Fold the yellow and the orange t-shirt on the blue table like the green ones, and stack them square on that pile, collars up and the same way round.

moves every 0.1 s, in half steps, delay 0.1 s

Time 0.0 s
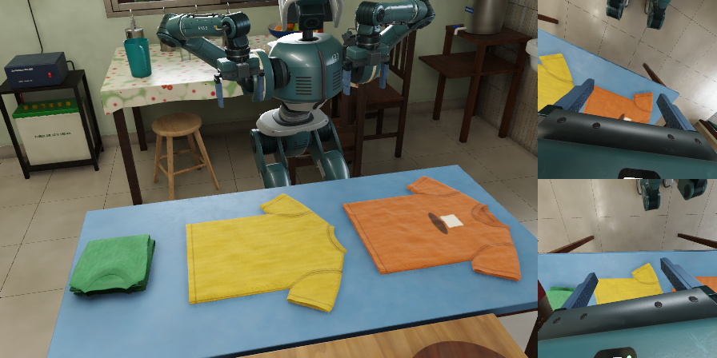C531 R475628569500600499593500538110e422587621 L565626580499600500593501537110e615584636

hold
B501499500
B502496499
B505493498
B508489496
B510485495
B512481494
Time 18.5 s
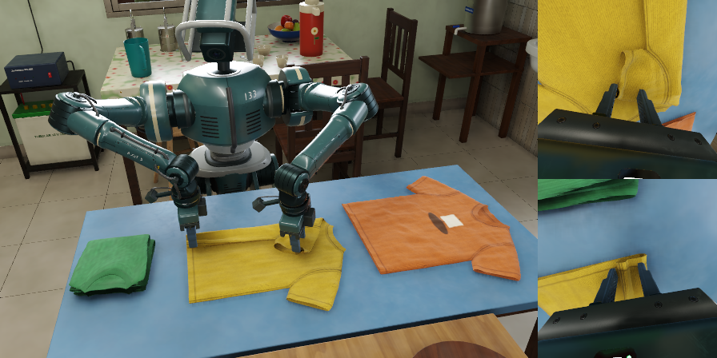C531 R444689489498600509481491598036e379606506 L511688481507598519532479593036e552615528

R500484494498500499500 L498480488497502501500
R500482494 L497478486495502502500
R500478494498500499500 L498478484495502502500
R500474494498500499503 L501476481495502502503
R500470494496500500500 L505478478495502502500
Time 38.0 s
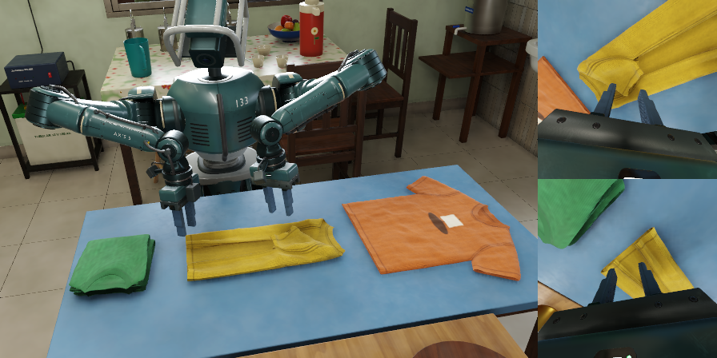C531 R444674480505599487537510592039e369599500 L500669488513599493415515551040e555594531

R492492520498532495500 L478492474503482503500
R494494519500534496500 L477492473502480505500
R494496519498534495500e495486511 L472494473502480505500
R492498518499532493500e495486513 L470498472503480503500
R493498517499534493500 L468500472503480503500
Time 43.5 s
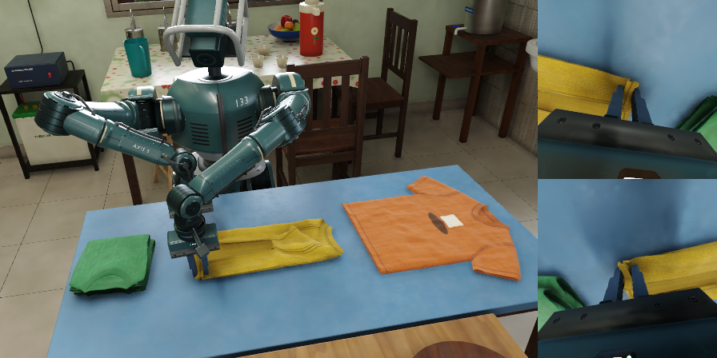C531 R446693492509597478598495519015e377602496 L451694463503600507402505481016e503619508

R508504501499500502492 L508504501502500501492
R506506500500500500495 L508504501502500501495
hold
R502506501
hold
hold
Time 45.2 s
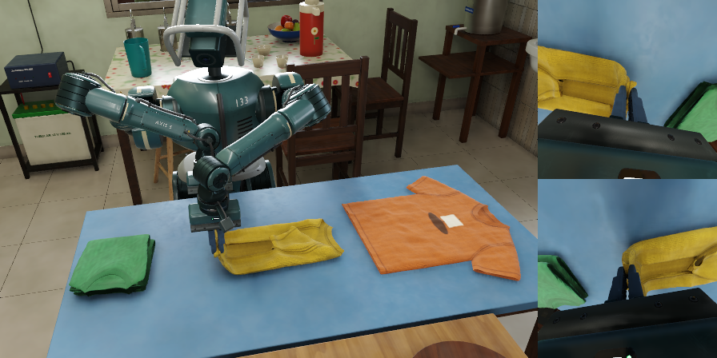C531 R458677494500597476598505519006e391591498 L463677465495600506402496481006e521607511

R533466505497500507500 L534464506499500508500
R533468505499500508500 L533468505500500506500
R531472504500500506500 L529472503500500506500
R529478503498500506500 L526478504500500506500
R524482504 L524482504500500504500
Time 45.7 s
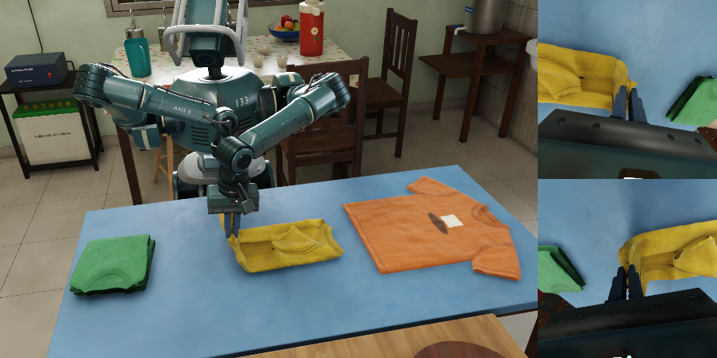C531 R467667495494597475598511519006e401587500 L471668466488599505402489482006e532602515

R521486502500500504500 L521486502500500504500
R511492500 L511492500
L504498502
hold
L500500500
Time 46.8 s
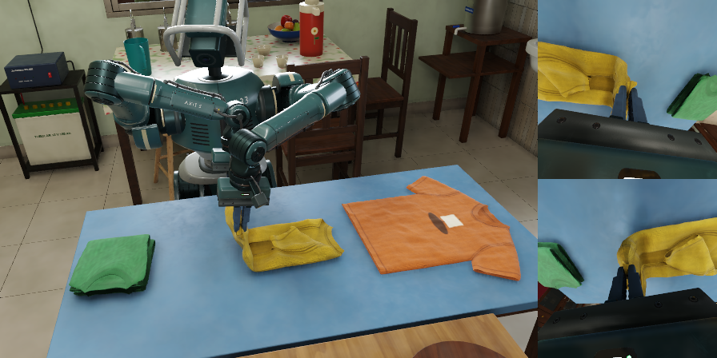C531 R472664496491596474597514519006e406586501 L476665467485599505403486481006e538601517

B499521501
R502500501 B499527501
B500531501
B500533500
B500534501
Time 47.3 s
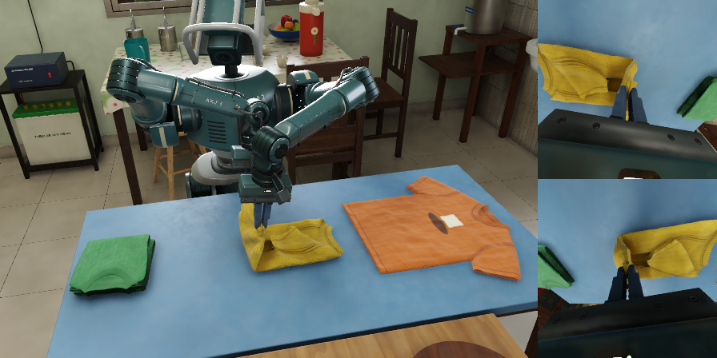C531 R485664499491596474597514519006e418586503 L489665470485599505403486481006e549601519

B499533501
B499530501
B500527500
B500522500
B500516500
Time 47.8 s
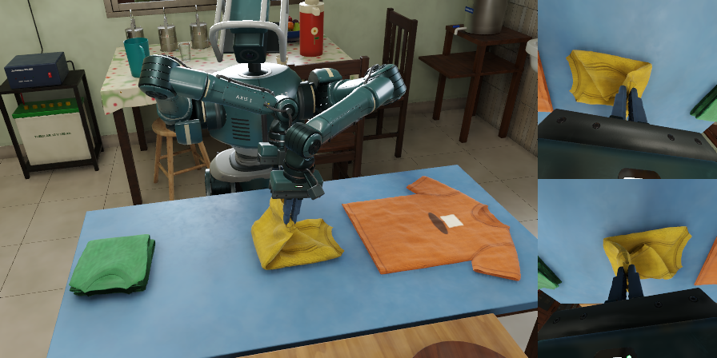C531 R501664502491596474597514519006e435586507 L506665473485599504403486481006e566601523

B500509501
hold
hold
hold
hold
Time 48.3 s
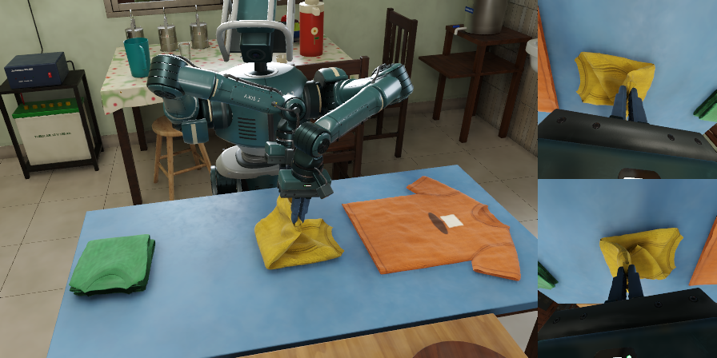C531 R505664503491596474597514519006e440586507 L509665474485599504403486481006e571601524

hold
R506504500499500502500 L506504500499500502500
R514510502498500504500 L514510502498500504500
R521514502500500506500 L523514503500500506500
R525518502500500506500 L524518504500500506500
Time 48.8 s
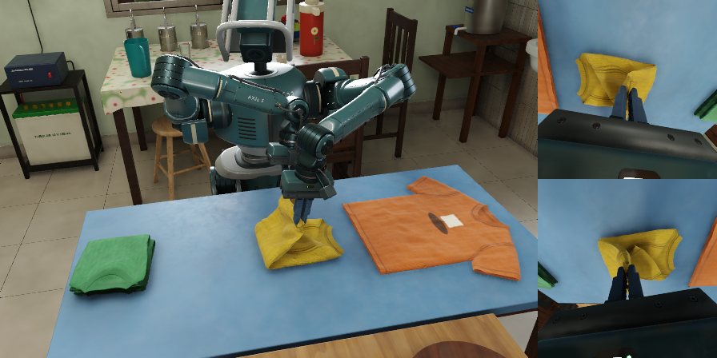C531 R507666503490596474597516519006e442587507 L511666474483599504403484481006e573602524

R527520503498500506500 L525520502500500506500
R529524503497500507500 L527524503499500508500
R529528503499500508500 L531528504499500508500
R529530503499500508500 L531530504499500508500
R529530503497500507500 L529532503498500510500
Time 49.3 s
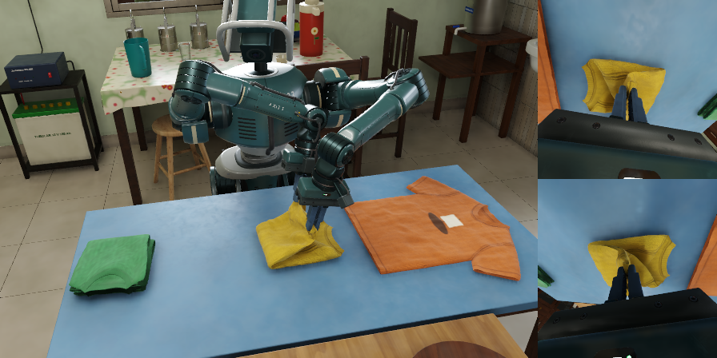C531 R514672504483595473595523519006e454590507 L519672475477597503404478481006e582606527

R529532503497500507500 L529532503498500510500
R527532503499500508500 L527532503499500508500
R525532502499500508500e547520511 L525532502499500508500
R521530502497500507500 L521532502500500506500
R518528503498500506500 L518528503498500506500
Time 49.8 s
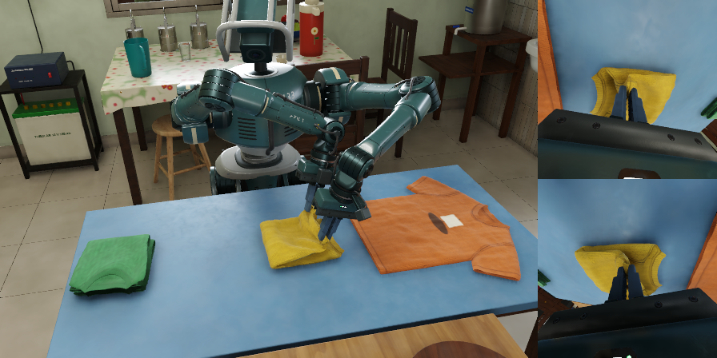C531 R521680505476593471594530518006e468596509 L525680475469595501406470481006e591612530

R514526502498500506500 L514524502498500506500
R513520501e521528496 L512520503
R508512501 L508512501499500502500
R503502499500500500500
hold
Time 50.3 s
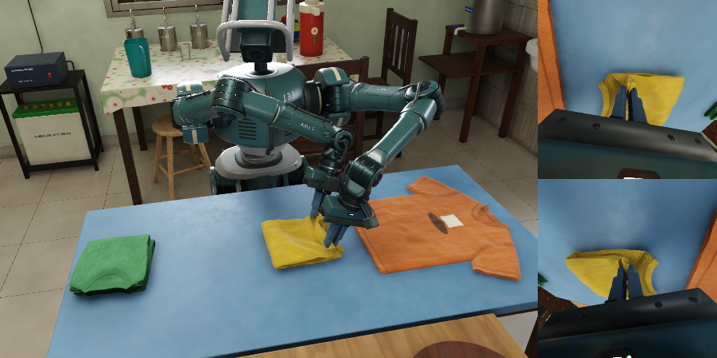C531 R525686505472591470592534518006e474602510 L529686476465594500408466482006e595616532

hold
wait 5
R504500502502500494510 L504500502502500494503
R507500503502500490512 L508498501502500490511
R507500503504500486500 L509498499502500486500
R510500502502500484509 L511500500502500484511
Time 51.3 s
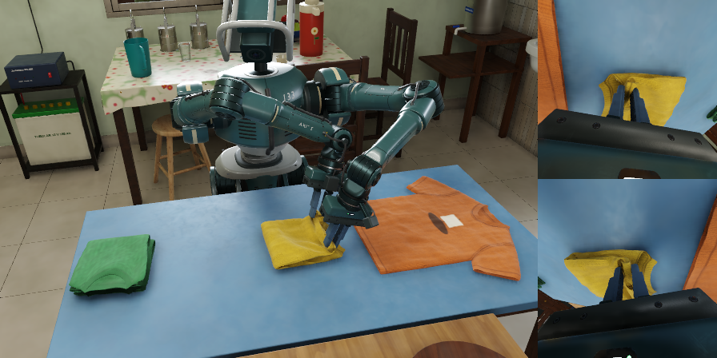C531 R525686506476592471594531518018e473602509 L530686476469595501407470482016e594615532

R510500502502500484500 L511500500504500484500
R512500503504500484511 L510498502504500484511
R512500503504500484500 L511498500502500484500
R510498502502500484511 L511500500502500484511
R509500504502500484500 L512500503502500484500
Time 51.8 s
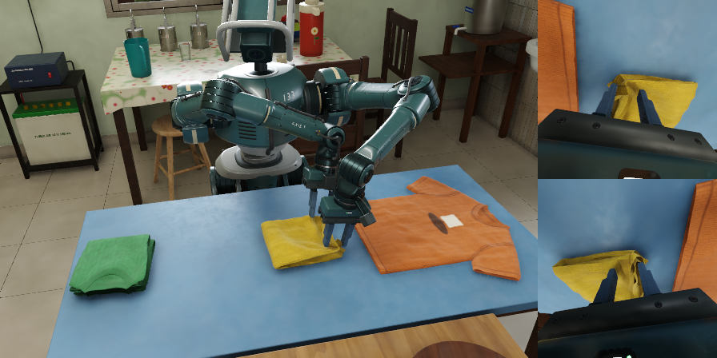C531 R528686506489596474597516519037e468601506 L533686476483599504403484481037e589612529

R510500502502500484509 L510498502502500484509
R509500504502500484500 L511498500502500484500
R507498503504500486500 L509500499504500486500
R506500502
R503500499501500498500
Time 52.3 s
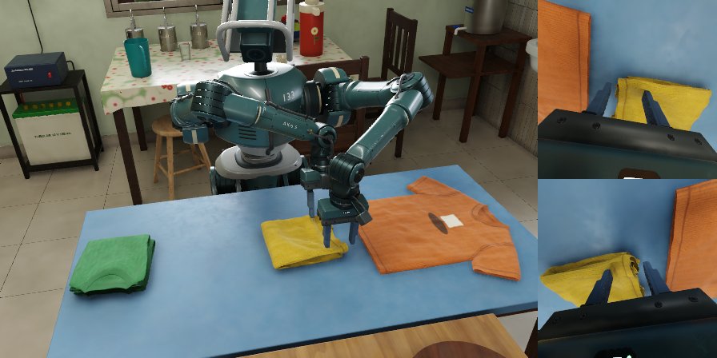C531 R531685507503597476598501519055e462601504 L535686477498600507402499481054e585609527

hold
hold
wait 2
R500504500 L500504500
R500508500499500502500e508496506 L500508500499500502500
R499512502498500504500 L500514500498500504500
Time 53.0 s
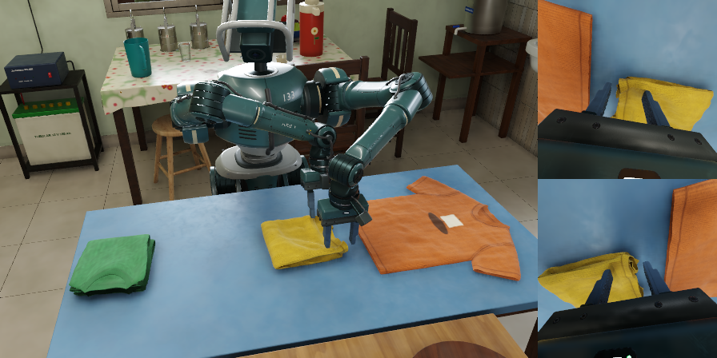C531 R531686507504597476598500519055e462601503 L536686477498600507402500481054e584609527

R499514502498500506500 L502516501500500504500
R500518500500500506500 L500520500500500506500e506508500
R500520500500500506500 L500520500498500506500e507506503
R499518502500500506500 L500518500498500506500e508510501
R499516502498500506500 L500516500500500506500e508510501
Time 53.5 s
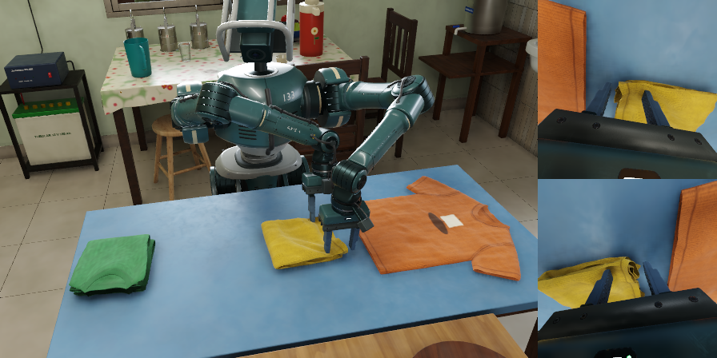C531 R531690507499597475598505519055e466603505 L536690477494600506402495481054e586611527

R500512500498500504500 L500514500
R500510500 L502512501499500502500
R500506500499500502500 L500508500499500502500
hold
hold
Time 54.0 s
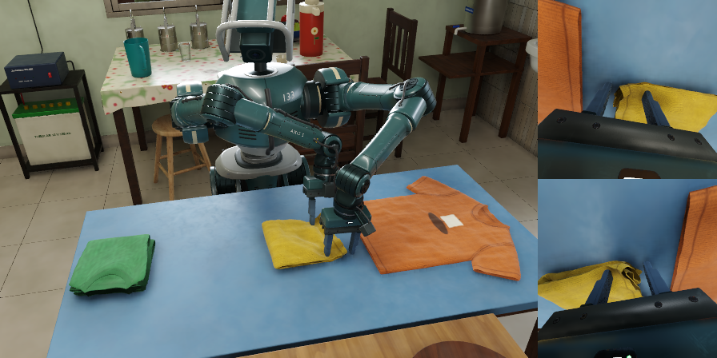C531 R531693508496597474598509519055e469604505 L536693476490599505402491481054e587613527

hold
R498504499501500503494 L500504500501500503495
R496504498500500506490 L496504498500500506490
R494504498500500506500 L494504500500500506500
R494504500500500504494 L496504500500500504494
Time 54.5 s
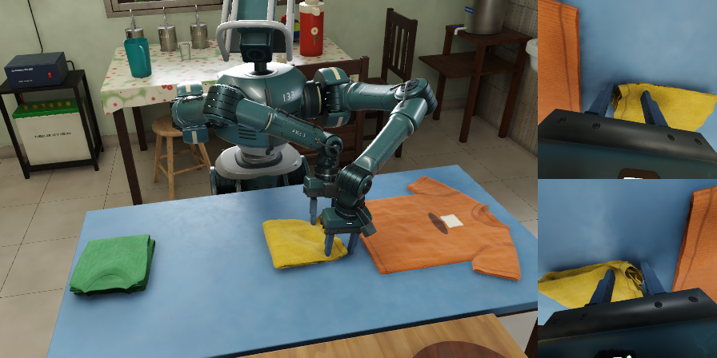C531 R530693507493596474598512519045e470604506 L535693476487599505403488481045e588614528

R494504500500500504500 L496504500500500504500
R494502498498500504494 L494506500498500504495
R494502498498500506500 L494504500498500504500
R494504500500500506495 L496504500500500504494
R494504500500500506500 L494504500501500507500
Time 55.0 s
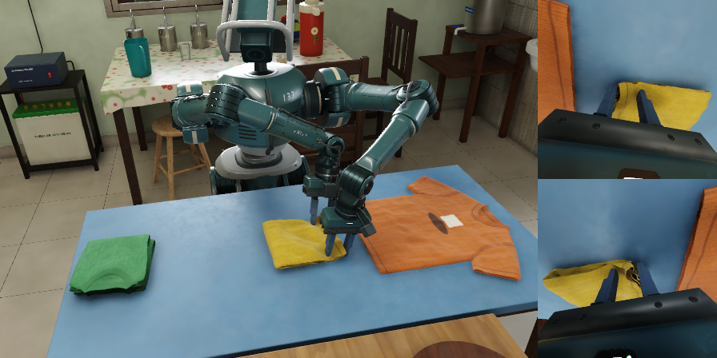C531 R528693507488595473597517518034e471604506 L534693476482598503403483481035e590615528

R494502498500500506495 L494504500499500508495
R493502497500500506500 L494504500
R494502500500500504494 L494504500501500503494
R492502499 L492504499501500503500
R494502498500500500495 L494504500500500500495
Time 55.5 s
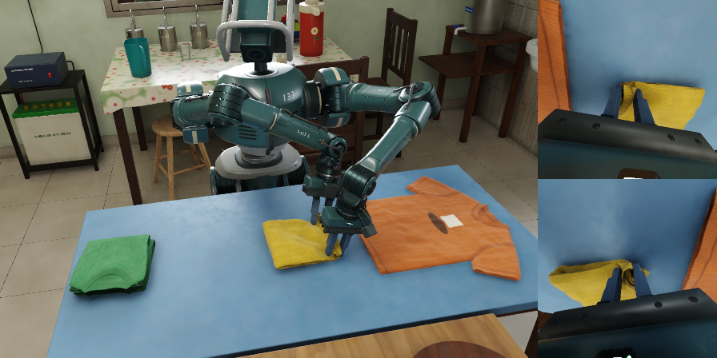C531 R527693507483595472596523518020e472605507 L532693476477597503404478481020e591616529

R494502498 L494504500
R494502498500500500492 L494504500500502500492
R493502497500500500492 L494504500500502500492
R492502499500500500495 L496504500
hold
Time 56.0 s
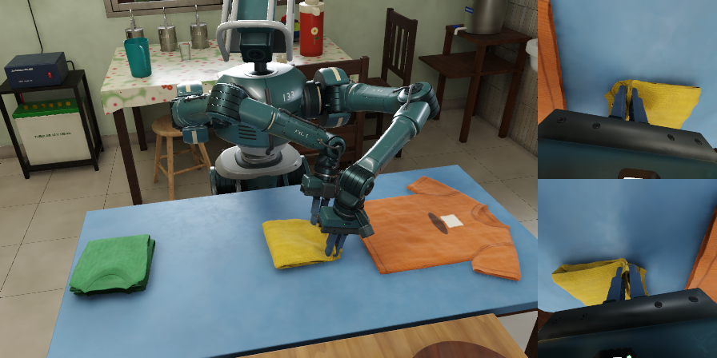C531 R526692506483594472596523518009e471604507 L530693475476597502404477482008e590616528

hold
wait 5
R496498498 L497498501
R494492500 L494492500
R492486499 L492486499
R492480499 L492480499
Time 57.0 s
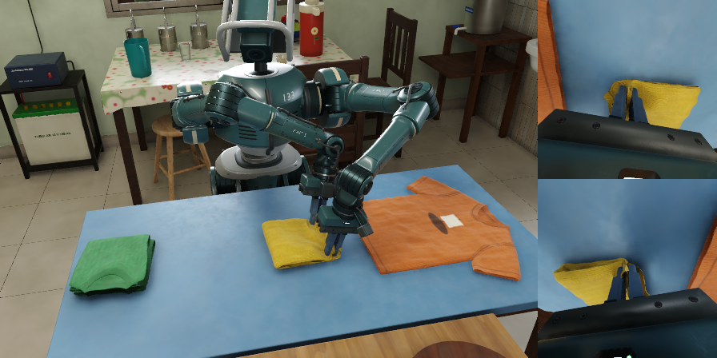C531 R525692506483594472596523518007e470603506 L530692475477597502404477482008e590616528

R492478499 L492478499
R492478499 L490478498
R494482500 L492482499
R494486500 L494486500
hold
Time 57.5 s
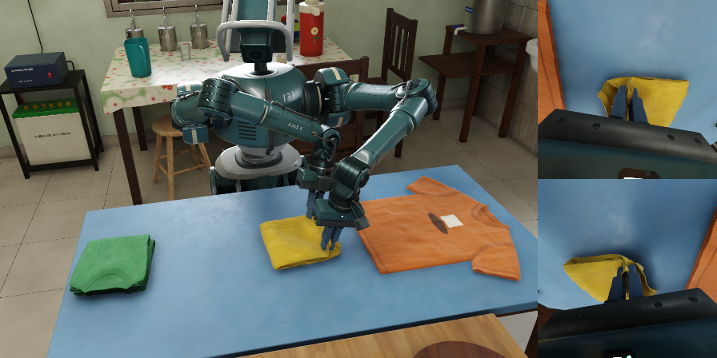C531 R522686506483594472596523518007e467600506 L527687475477597503404477482008e589613528

hold
L501500498
hold
L500500500
hold
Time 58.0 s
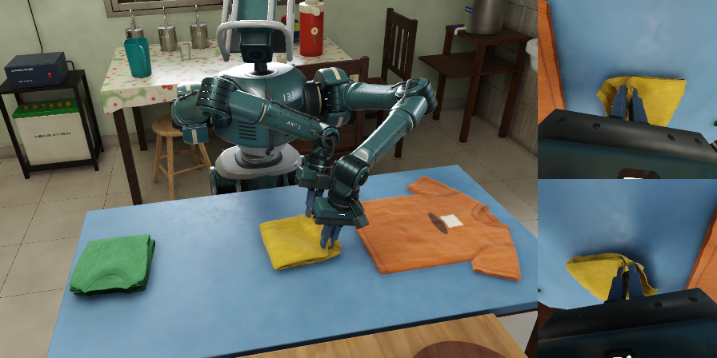C531 R522685506483594472596523518007e466600506 L527686475477597503404478482008e588613528

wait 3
R503504499 L504502502
R504508500 L506506500
R508514501e511502505 L508508501
R507516503 L510508502
R508516501 L510508502
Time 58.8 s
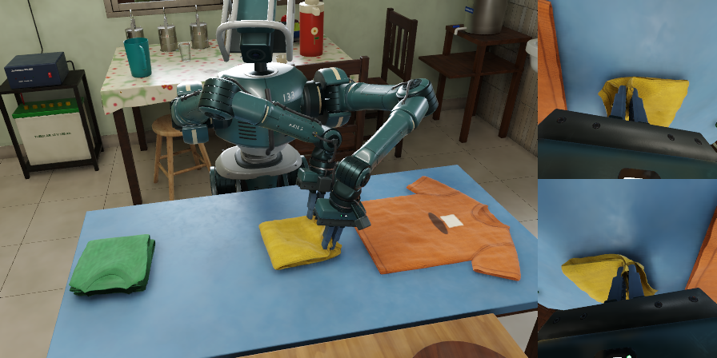C531 R523687506483594472596523518007e467600507 L528687475477597502404477482008e589613528

R508518501 L508508501500500500506
R506516500 L508504501
R506510502 L511500500501500498510
R504506502 L511500500
L511500500500498500512
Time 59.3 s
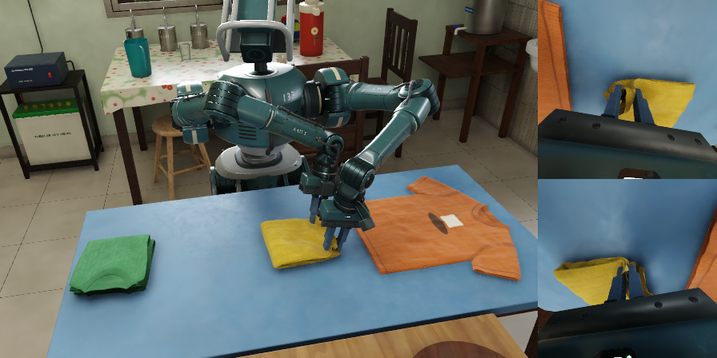C531 R525691506483594472596523518007e470603507 L531688475477597503404478482021e590614529

L511498500
L511498500501500498515
L510498502
L511500500501500498513
L511500500
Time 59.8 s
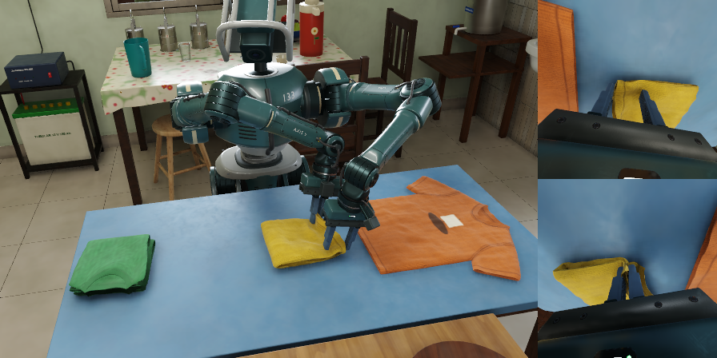C531 R525691506483594472596523518007e471603507 L533688476478597503404479481045e592614530

L509500499
hold
L502500501
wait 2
L499502502
L498504504
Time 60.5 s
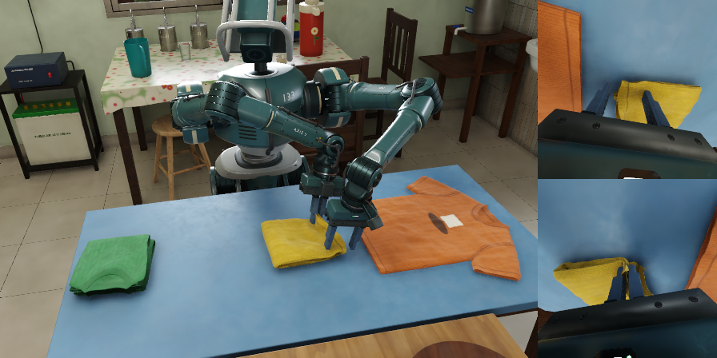C531 R525691506483594472596523518007e470603507 L535688476478598503404479481055e593614531

L498508506
L495512507501500498503
L496516505
L497520503
L499518502501500498500
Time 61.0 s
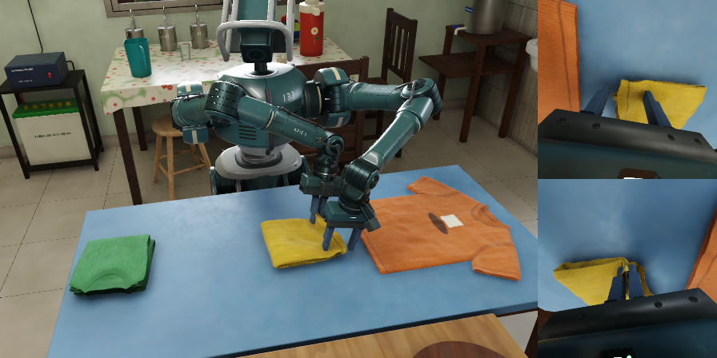C531 R525691506483594472596523518007e470603507 L534690477479598503404480481058e592614530

L499516502
hold
hold
hold
hold
L498506499500500500496
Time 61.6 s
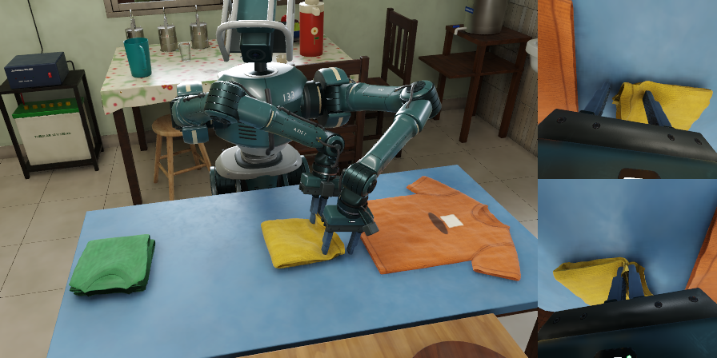C531 R525691506483594472596523518007e471603507 L534693477480598503404481481058e592615530

L496506500500500500491
L494506500
L492504499499502502493
L490506498
L492504499501500503495
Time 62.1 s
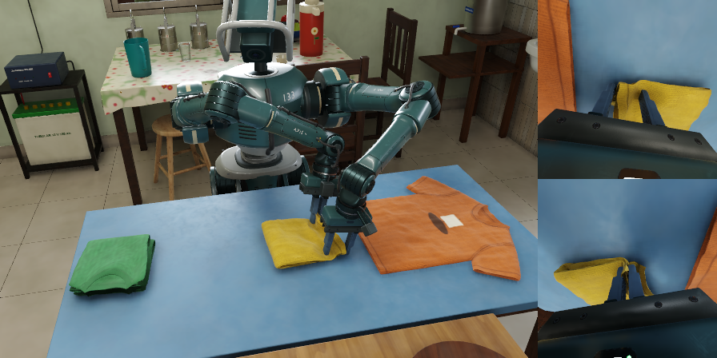C531 R525691507483594472596523518007e471603507 L533693477481598503403482482044e591615529

L492506499
L492506499499500502494
L492506499
L492506499499500502495
L492504499500500506500
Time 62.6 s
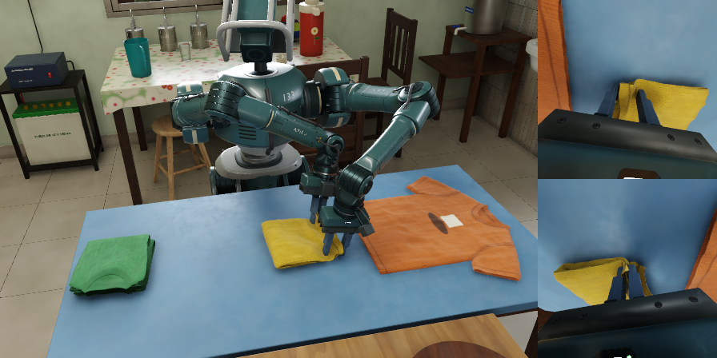C531 R525691507483594472596523518007e471603507 L532693477480598503404481481033e591616529

L494504498499500508494
L494504498500500511500
L496504500499500513495
L494504500498500516500
L494504500498500516495
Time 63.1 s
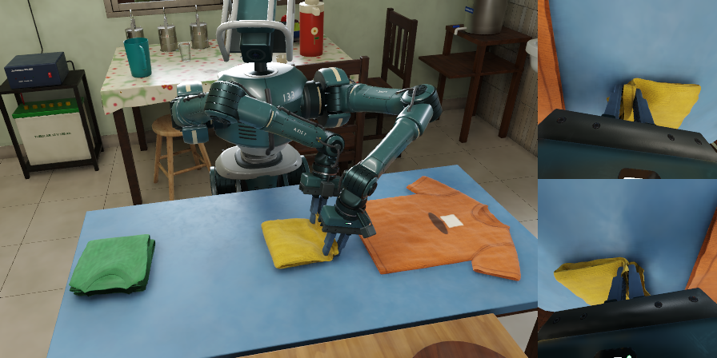C531 R525691506483594472596523518007e470603507 L530693476471596502406472481020e593618530

L494506500
L494506500498500504492
L492506499499500502492
L494506500500500500495
L496506500500500500495
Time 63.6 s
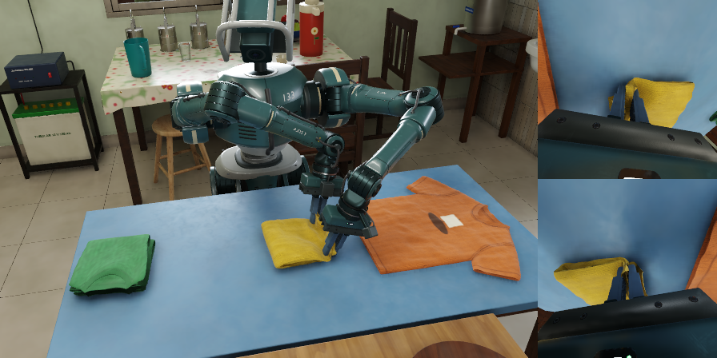C531 R525691506483594472596523518007e470603507 L529693476465594500408466482008e595620531

hold
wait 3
R496494498 L498498499502500496500
R492486499 L494488500502500494500
R488480497 L490480498503500493500
R488476497 L488472497501500492500e478474491
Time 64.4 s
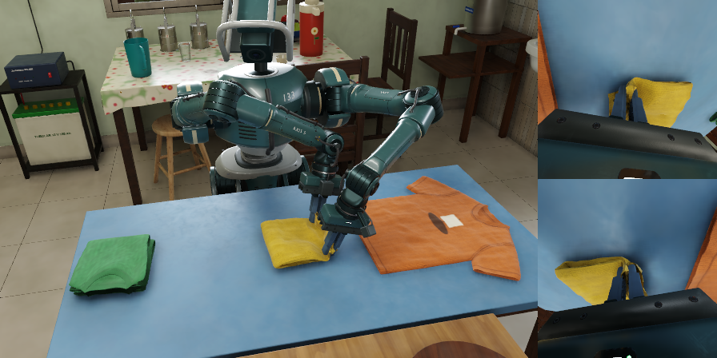C531 R524690506483594472596523518007e469602507 L528692476466594500407467482007e594619530

R488474497 L488468497501502492500e479470493
R488474497 L488468497501500492500
R488478497 L490472498500500494500
R490484498 L492478499500500494500
L496488498
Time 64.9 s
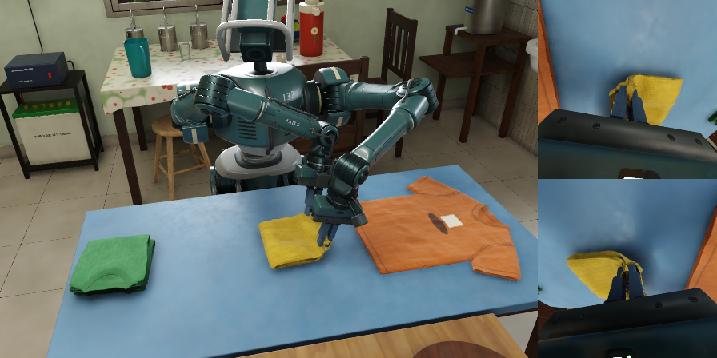C531 R521683506483594472596523518007e465598506 L525684475473596502405474482006e589613528

R498498499
R500500500
hold
L500500500
R494494500501504498500 L496492498500504500500
R486486498501506498500 L492486499501508498500
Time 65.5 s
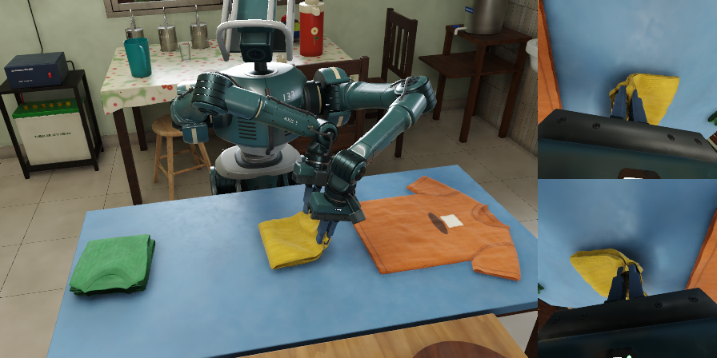C531 R520682505483594472596523518007e464597506 L524682475475597502405476482006e588611528

R482482497502504496500 L487480499502506496500
R484482498 L484480498502502496500
R486480498502500496500 L484478496502500496500
R484478498 L484478496502498496500
R482478497501500498500 L484478498502498496500
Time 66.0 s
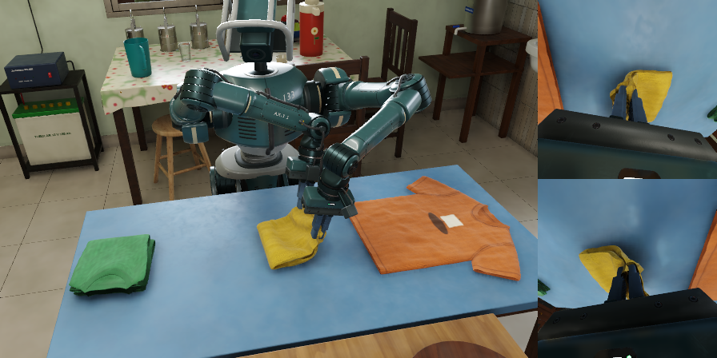C531 R516677505485595474597520516007e458594505 L521677474478597504404479485006e584609526

R482476497502500496500 L484478498502500496500
R484474498502500496500 L484476496502500496500
R484474498502500496500 L482474497502500496500
R482476497502500496500e469484507 L482472497500500496500
R482474497502500496500 L482472497500500496500
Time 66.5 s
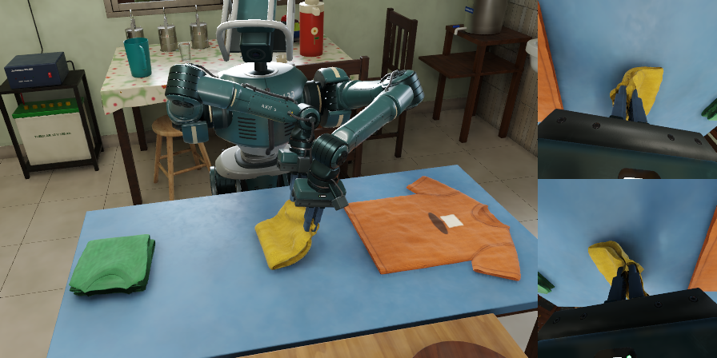C531 R511670504488596475597516516007e449591505 L516670474481598506403482484006e578606525

R481472499502500496500 L482472497502500494500
R481472499502498496500 L482472497
R482472497502498496500 L481474499502498496500
R481472499502500496500 L481472499502498494500
R479472498502500496500 L482472497502500494500
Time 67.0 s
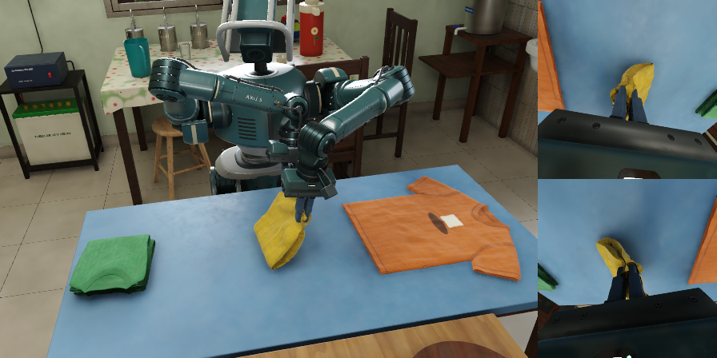C531 R506663503492597476598512517007e440588506 L511663473485599507402487483006e572603524

R479472498502500494500 L482472497502500494500
R481474499502500494500 L481472499
R481474499502500496500 L480472500502498494500
R480474500502498496500 L483474499502498494500
R478474500502494496500 L483474499502496494500
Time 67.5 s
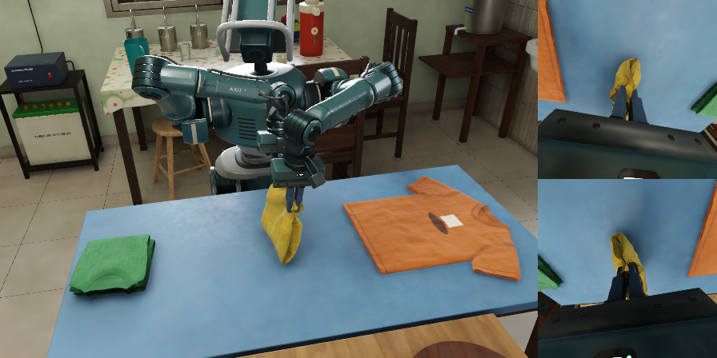C531 R501655503496597477598508518007e430586507 L506655473490599509402492482006e564600523

R474474500502488494500 L487474501502488494500
R470476498502484494500 L488474502502482494500
R468478498502480494500 L490476502502480494500
R468478498503476497500e447508508 L492478503502478494500
R468478498503474497500 L493480506502474494500
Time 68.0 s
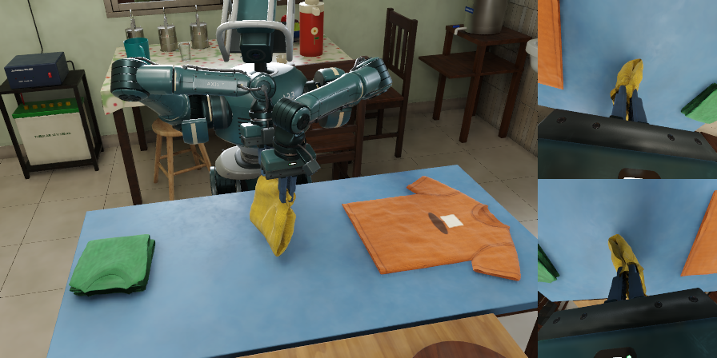C531 R493649502504598479595503532007e417588509 L503649473494599510405497469006e557597523

R467480497503472497500 L494480508502472496500
R465482496503470497500 L494480508503470499500
R466482494503470499500 L494482510503470499500e496480514
R466484494502470501500 L493484512502468501500
R466486494501468503500 L492484514500466500500
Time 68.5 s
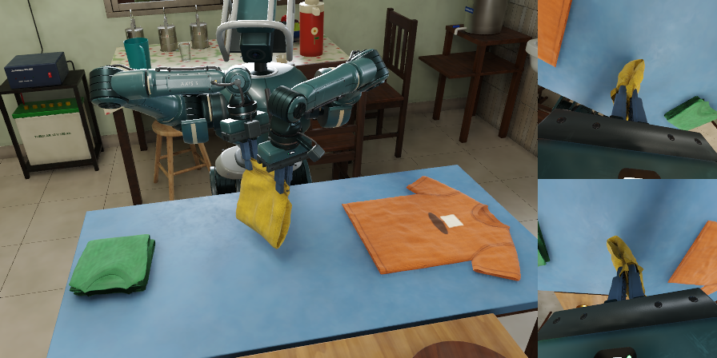C531 R484643501512598483583500556007e403593510 L501644475493599511417500444006e555593525

R466488492501466503500 L494486515500466500500
R467488491502466501500 L494488515502466501500
R467488491500466500500 L491488516501466503500
R467490491500464500500e466518514 L490490518499466502500
R467490491502464501500 L489490521500466500500
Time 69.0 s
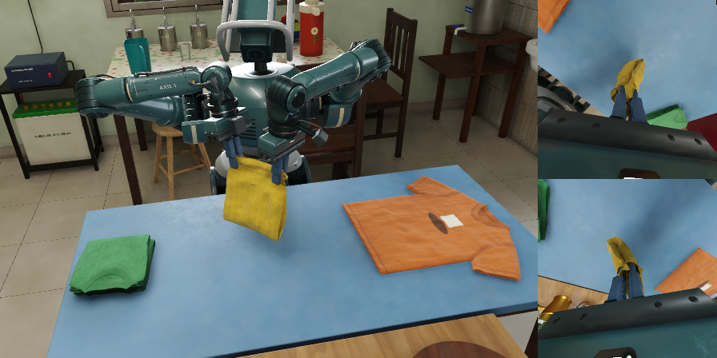C531 R474640498516598488561500579006e393599512 L499640480489599508439500421006e557588529

R468492489501466503500 L487492521502466501500
R470494490501466503500 L488494519502466501500
R472494490500466500500 L487494521500466500500
R474494489500468500500 L484494522499468502500
R473496491501470503500 L484494522501470503500
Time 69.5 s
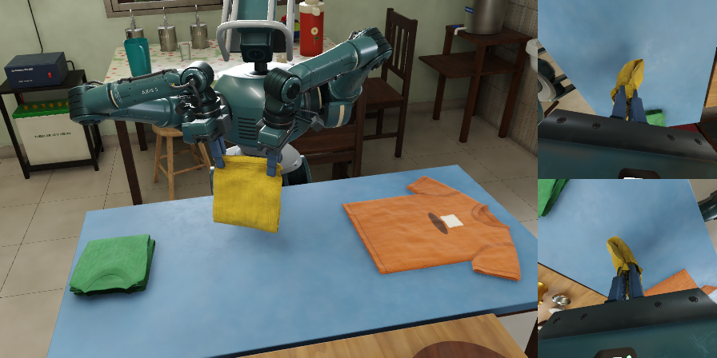C531 R466638495518598493533500594006e387605515 L495638485486599505467500406006e558582533

R476498490501470503500 L485496520502470501500
R476498490500470500500 L481498520500472500500
R477498493500472500500 L481498520500474500500
R477498493499474502500 L482498518499474502500
R480498492499478502500 L482498518499476502500
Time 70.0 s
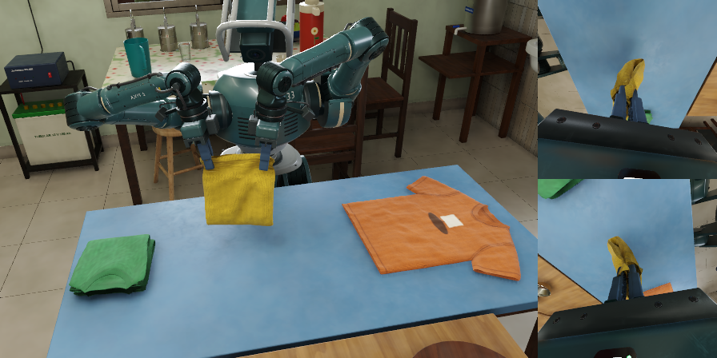C531 R460637493518598499507500600006e383609516 L490638491485599501493500400006e556578538

R481500494502478501500 L480500518500478500500
R480500496502480501500 L479498515499480502500
R481500494500482500500e492500510 L480500516501482503500
R483500495499484502500e492500510 L481500514501484503500
R484500498499484502500 L482500512500486500500
